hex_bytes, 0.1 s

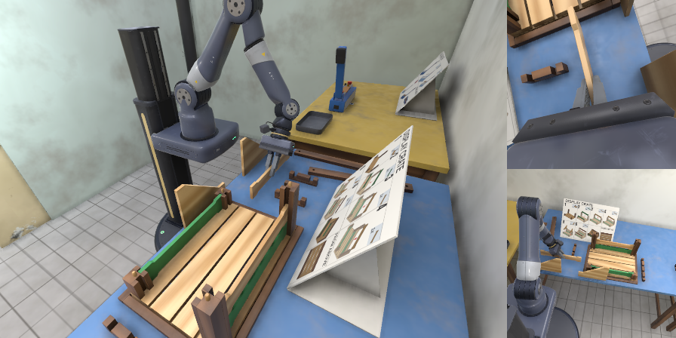R 43 487 702, -28 84 -47, -86 0 51, 9. Base. Camera 1293, -2 56 83, 100 3 0

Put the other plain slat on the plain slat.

92C7A97B9800800800FFF800800800
